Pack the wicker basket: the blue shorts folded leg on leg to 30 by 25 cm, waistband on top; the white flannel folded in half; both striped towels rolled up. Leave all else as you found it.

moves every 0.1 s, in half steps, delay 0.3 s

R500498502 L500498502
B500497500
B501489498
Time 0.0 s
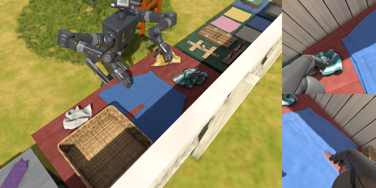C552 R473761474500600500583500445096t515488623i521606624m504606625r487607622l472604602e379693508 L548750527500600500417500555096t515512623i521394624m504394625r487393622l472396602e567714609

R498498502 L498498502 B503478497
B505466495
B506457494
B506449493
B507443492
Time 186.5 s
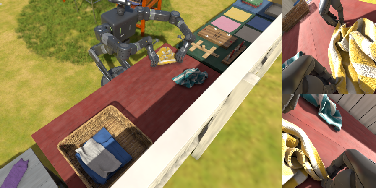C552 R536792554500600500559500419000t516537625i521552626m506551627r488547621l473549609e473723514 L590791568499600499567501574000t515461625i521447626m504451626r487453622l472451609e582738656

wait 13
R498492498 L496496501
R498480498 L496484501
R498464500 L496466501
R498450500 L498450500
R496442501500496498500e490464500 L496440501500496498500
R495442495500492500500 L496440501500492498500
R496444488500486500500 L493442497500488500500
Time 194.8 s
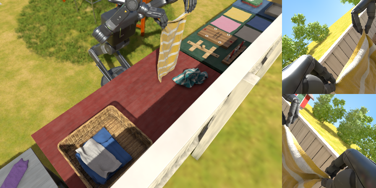C552 R537663503546588492587453485000t517538625i521553626m507551627r488547621l473549609e438686511 L579663547503588453494547588000t515459625i522447627m504452626r487453622l472451609e568685647

hold
hold
hold
hold
hold
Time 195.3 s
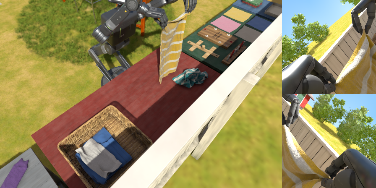C552 R537663503546588492587453485000t517538625i521553626m507551627r488547621l473549609e438686511 L579663547503588453494547588000t515459625i522447627m504452626r487453622l472451609e568685647

hold
hold
hold
hold
hold
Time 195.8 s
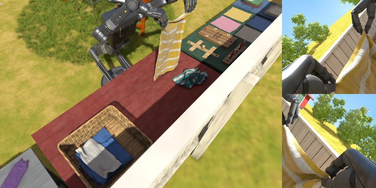C552 R537663503546588492587453485000t517538625i521553626m507551627r488547621l473549609e438686511 L579663547503588453494547588000t515459625i522447627m504452626r487453622l472451609e568685647

hold
hold
B501495500
B502484500
B505470500
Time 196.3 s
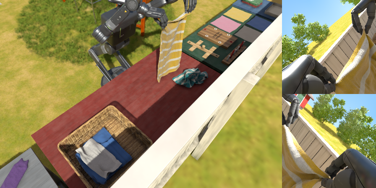C552 R537663503546588492587453485000t517538625i521553626m507551627r488547621l473549609e438686511 L579663547503588453494547588000t515459625i522447627m504452626r487453622l472451609e568685647

B507457500
B508446500
R493500493502500498500 B509440500
B509438500
B509441500
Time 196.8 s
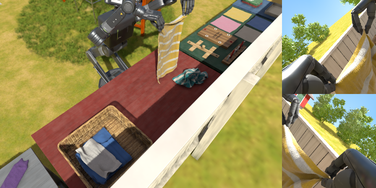C552 R530663493546589492587453485000t517538625i521553626m507551627r488547621l473549609e432687502 L572663537503588453494547588000t515459625i522447627m504452626r487453622l472451609e562685637

B508446501
B507455501
B505468500
B503482499
B504493500
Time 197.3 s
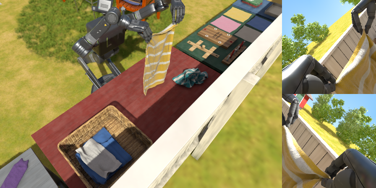C552 R510663466547588493587453485000t517538625i521553626m507551627r488547621l473549609e412687474 L552663509504588453494547588000t515459625i522447627m504452626r487453622l472451609e542685610

B513494500
B527487500
B540479500
B548474499
B551472499
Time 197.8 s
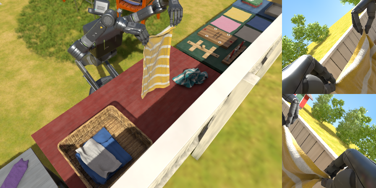C552 R509662463547588491587453485000t517538625i521553626m507551627r488547621l473548609e410686469 L551662506503588452494548588000t515459625i522447627m504452626r487453622l472451609e540685605

B549473499
B541478500
B529485500
B515493500
hold
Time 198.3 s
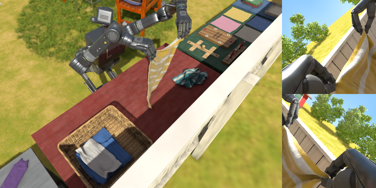C552 R518664430546588493587453484000t517538625i521553626m507551627r488547621l473548609e419687439 L560664473503589454494546588000t515459625i522447627m504452626r487453622l472451609e549685574

hold
hold
R501502496
hold
hold
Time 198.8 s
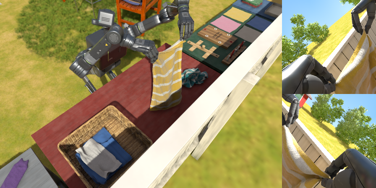C552 R518662429547588492587453485000t517538625i521553626m507551627r488547621l473548609e420686435 L561662472503588453494547588000t515459625i522447627m504452626r487453622l472451609e551685571

hold
hold
hold
hold
hold
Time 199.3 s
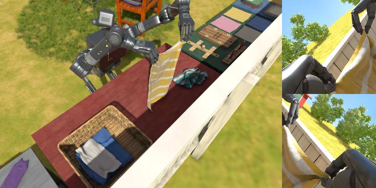C552 R519663427546588492587453485000t517538625i521553626m507551627r488547621l473548609e420687435 L561663471503588453494547588000t515459625i522447627m504452626r487453622l472451609e551685571

hold
hold
R502496498500500498500 L502496498498498500500
R507496493499502496500 L509496492496498499500
R517496481499504494500 L520496485494496499500
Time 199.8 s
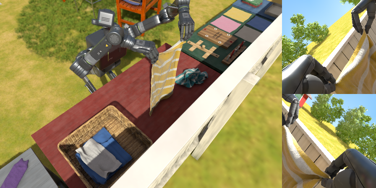C552 R519663427546588492587453485000t517538625i521553626m507551627r488547621l473548609e420687435 L561663471503588453494547588000t515459625i522447627m504452626r487453622l472451609e551685570

R524496474499504492500 L527496477494494499500
R529496469497504492500 L530496473492492499500
R529496469496506490500 L532496472491490497500
R527494469496506490500 L532494472489490498500
R529494469496506490500 L534494472489492498500
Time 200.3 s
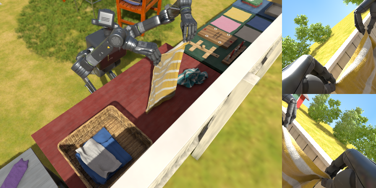C552 R523663423550586491585449483000t517538625i521553626m507551627r488547621l473548609e422687435 L565663467505587450492550586000t515459625i522447627m504452626r487453622l472451609e550686568

R529494467496506490500 L533494470489492498500
R531496466498506490500 L534496472489492498500
R529496467498506490500 L532494470489490498500
R529494467496506490500 L534494472489490498500
R529494469496506490500 L532494470489492498500
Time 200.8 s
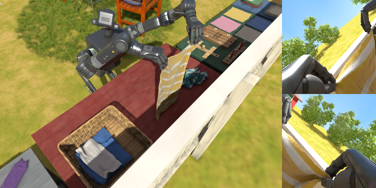C552 R531662415555582486580443481000t517538625i521553626m507551627r488547621l473548609e428688436 L574662460510582444487557581000t515459624i522447627m504452626r487453622l472451609e550687563

R529494469496506490500 L534496472489492498500
R529494469496506490500 L532496472491492497500e484500468
R526494471496506490500 L530496475492492499500e483496468
R521496478499504492500 L521494480494494499500
R514496486499504494500 L514494487494494499500
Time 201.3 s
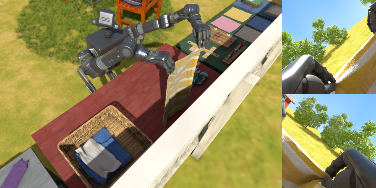C552 R540661406561577481574436478000t517538625i521553626m507551628r488547621l473548609e436689439 L584661451516577438482564575000t515459624i522447627m504452626r487453622l472451609e548688555

R505498493499502496500 L507498495
L502498500
hold
hold
hold
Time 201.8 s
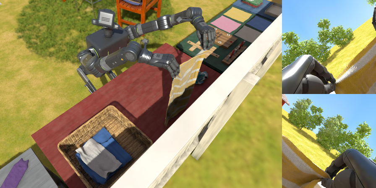C552 R543661402563574479571433477000t517538625i521553626m507551628r488547621l473548609e439690440 L588661448518575436479567572000t515459624i522447627m504452626r487453622l472451609e546687551

hold
hold
hold
hold
hold
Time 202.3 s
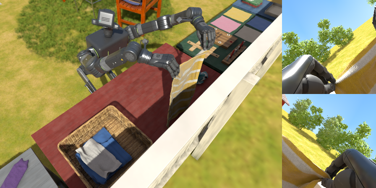C552 R543661402564574479571433477000t517538625i521553626m507551628r488547621l473548609e439690440 L588660448518575436479567572000t515459624i522447627m504452626r487453622l472451609e545687551

hold
hold
hold
hold
hold
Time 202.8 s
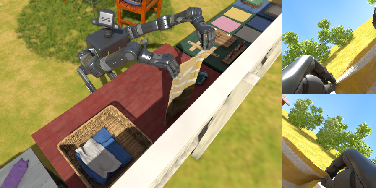C552 R543661402564574479571433477000t517538625i521553626m507551628r488547621l473548609e439690440 L588660448518575436479567572000t515459624i522447627m504452626r487453622l472451609e545687551

hold
hold
hold
hold
hold
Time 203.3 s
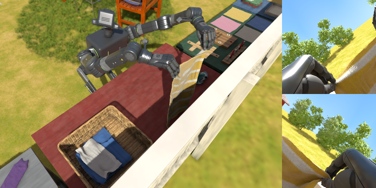C552 R543661402564574479571433477000t517538625i521553626m507551628r488547621l473548609e439690440 L588660448518575436479567572000t515459624i522447627m504452626r487453622l472451609e545687551

hold
hold
hold
hold
hold
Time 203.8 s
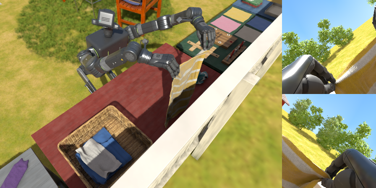C552 R543661402564574479571433477000t517538625i521553626m507551628r488547621l473548609e439690440 L588660448518575436479567572000t515459624i522447627m504452626r487453622l472451609e545687551

hold
hold
hold
hold
hold
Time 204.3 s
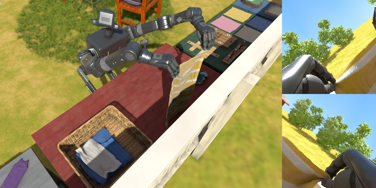C552 R543661402564574479571433477000t517538625i521553626m507551628r488547621l473548609e439690440 L588660448518575436479567572000t515459624i522447627m504452626r487453622l472451609e545687551

hold
hold
hold
hold
hold
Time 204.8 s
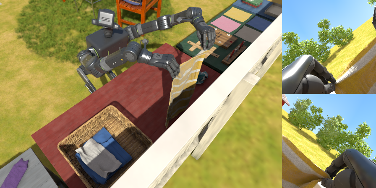C552 R543661402564574479571433477000t517538625i521553626m507551628r488547621l473548609e439690440 L588660448518575436479567572000t515459624i522447627m504452626r487453622l472451609e545687551

hold
hold
hold
hold
hold
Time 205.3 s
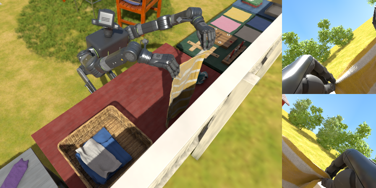C552 R543661402564574479571433477000t517538625i521553626m507551628r488547621l473548609e439690440 L588660448518575436479567572000t515459624i522447627m504452626r487453622l472451609e545687551

hold
hold
hold
hold
hold
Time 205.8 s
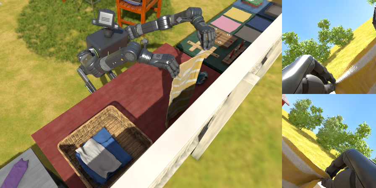C552 R543661402564574479571433477000t517538625i521553626m507551628r488547621l473548609e439690440 L588660448518575436479567572000t515459624i522447627m504452626r487453622l472451609e545687551

R493502507 L493504507
R488510512500500502500e482506487 L486512513
R481524519e463514474 L479524522502500500500
R474532529501500504500e453514471 L472530527504500501500
R469540532501500504500 L469538532506500501500
R467540534503500506500 L465540532506500501500
R467540534503498506500 L465542532506500501500
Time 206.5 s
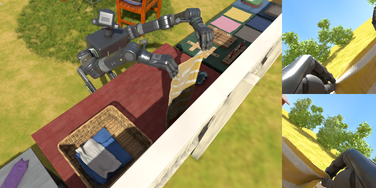C552 R542663404563575479571434477000t517538625i521553626m507551628r488547621l473548609e435691438 L586663449519575436479566572000t515459624i522447627m504452626r487453622l472451609e549689556

R468542536503498508500 L465542532507502503500
R467542534503498508500 L467542532507502503500
R467544534503500508500 L467542532509502503500
R467544534503498508500 L467542532509500503500e509506541
R467542534501498508500 L465540532509500503500
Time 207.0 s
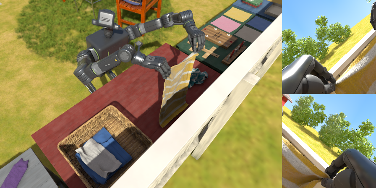C552 R534673411560578480574437476000t517538625i521553626m507551628r488547621l473548609e423695431 L578673457518578440479563575000t515459624i522447627m504452626r487453622l472451609e555693569

R467540534504498510500 L465540534509502503500
R467540534504500510500 L465542534509502503500
R469540532503500508500 L467542532509502503500
R469542532501498508500 L467542530509500503500
R467542532501498508500 L467540532508500501500
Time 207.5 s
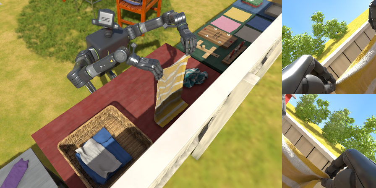C552 R526684419555582482578442476000t517538625i521553626m507551628r488547621l473548609e414699428 L570684464516582445478557579000t515459624i522447627m504452626r487453622l472451609e557695579

R467542534503498508500e467506497 L467542532508502501500
R467540534503500508500e469506497 L467540534507502503500e501508532
R467540534503500508500 L467542532507502503500
R467542534501500508500 L465540532509500503500
R467542532501498508500 L467540532509500503500
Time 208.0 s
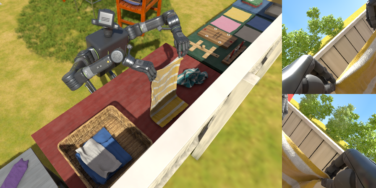C552 R519695426550585484582448475000t517538625i521553626m507551627r488547621l473548609e406702426 L563694471514585450478552583000t515459624i522447627m504452626r487453622l472451609e558698587

R467542532503498508500 L467540532509500503500
R467540532504498510500 L467542534509502503500
R467540534503500508500 L467542534508502501500
R467540534501500508500 L467540534508502501500
R467542534503500508500 L467540532508500501500
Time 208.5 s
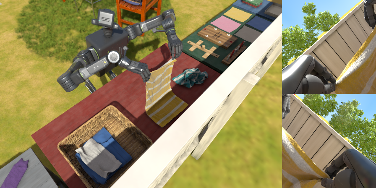C552 R511705434545588486585453475000t517538625i521553626m507551627r488547621l473548609e399705425 L555705479512589455477546586000t515459624i522447627m504452626r487453622l472451609e559700594

R467542532503498508500 L467542532509500503500e498506523
R467542532503498508500e474506502 L467542532509500503500
R467542532501498508500 L467540532507502503500
R469538532501500508500 L467538532507502503500
R470538529501500508500 L471538531507502503500
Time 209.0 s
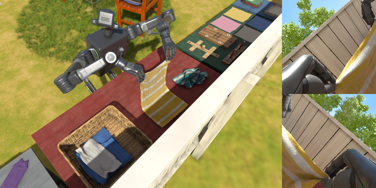C552 R503716441539591488587459474000t517538625i521553626m507551627r488547621l473548609e394708425 L547716486511591461477540589000t515459624i522447627m504452626r487453622l472451609e559703600

R477530522503500508500 L478530524506500501500
R483520517 L485520517504500501500
R489508510 L489510510
hold
L498498502502500500500
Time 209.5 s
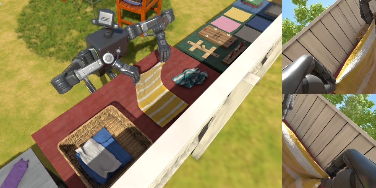C552 R496725448534593490590464474000t517538625i521553626m507551627r488547621l473548609e389710425 L540725494509594466477535591000t515459624i522447627m504452626r487453622l472451609e558705604

R498498502
hold
hold
hold
R500498500
